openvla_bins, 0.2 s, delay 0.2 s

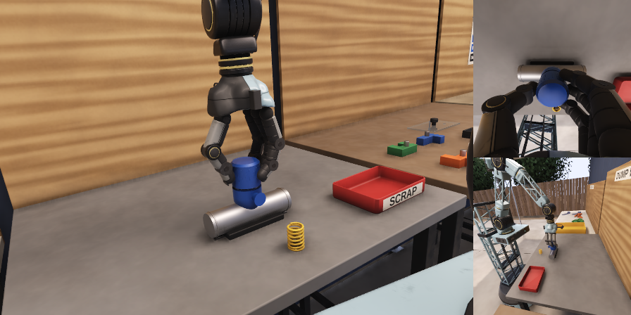R 17 21 634, 9 95 30, 87 -22 43, 50, tips 0 -37 175, 30 21 178, 0 36 178, -30 18 176. Camera 329, -9 -95 -30

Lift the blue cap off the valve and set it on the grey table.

128 128 129 121 61 107 58 128 128 128 128 128 128 128 128 128 128 128 128
